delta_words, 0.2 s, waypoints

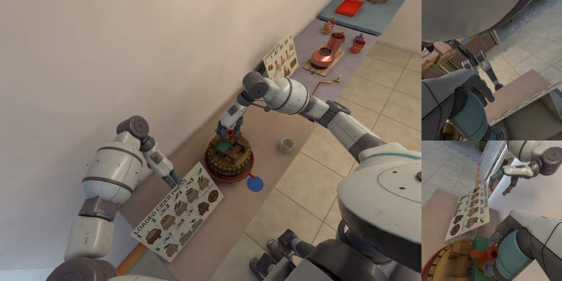R 44 750 506, 0 100 0, -89 0 -45, 27, tips 21 33 153, 29 80 155, 5 81 154. L -232 752 297, 0 100 -1, -76 1 64, 61, tips 22 -17 153, 30 -99 155, 6 -99 155. Base. Camera 1104, -5 85 53, 100 6 0

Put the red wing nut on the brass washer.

R down 6 tipaway 0 close 14t504533489i500478493m501489496 L right 0 open 1t500500500i500500500m500500500 B500500500
